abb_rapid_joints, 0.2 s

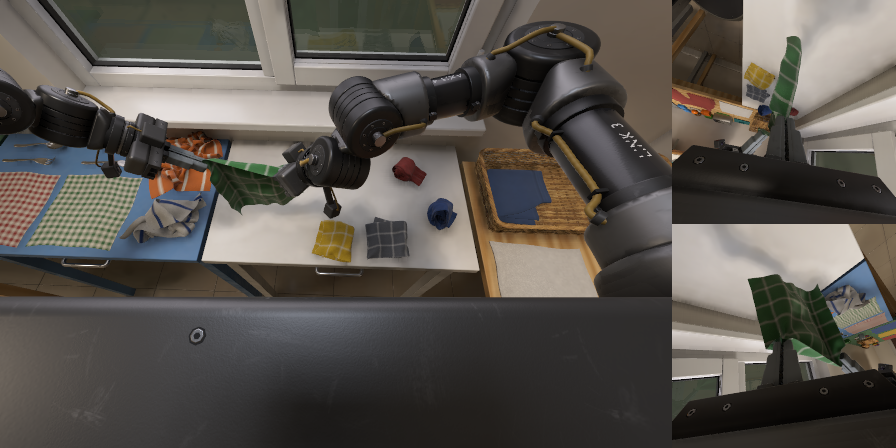R joints 83 5 -98 115 -55 -47 136, 468 108 1060, 47 53 -71, -75 66 0, 2. L joints 80 69 -91 110 -46 21 55, 477 289 1070, 11 -70 -71, 99 15 0, 2. Torso joints 862. Base. Head 0 64. Camera 112 1 1536, 43 0 -90, 0 -100 0
T_ROB_R: MoveAbsJ [82.9,5.1,-97.5,114.6,-55.3,-46.9,135.8], vmax, fine, tool0;
T_ROB_R: g_MoveTo 2.0;
T_ROB_L: MoveAbsJ [79.8,68.5,-90.6,110.3,-46.1,21.3,54.5], vmax, fine, tool0;
T_ROB_L: g_MoveTo 1.7;
Set_torso [861.7];
Set_base [0.0,0.0,0.0];
Set_head [0.1,64.2];

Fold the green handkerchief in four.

T_ROB_R: MoveAbsJ [82.8,5.0,-97.6,114.6,-55.4,-47.0,135.8], vmax, fine, tool0;
T_ROB_R: g_MoveTo 3.6;
T_ROB_L: g_MoveTo 3.4;
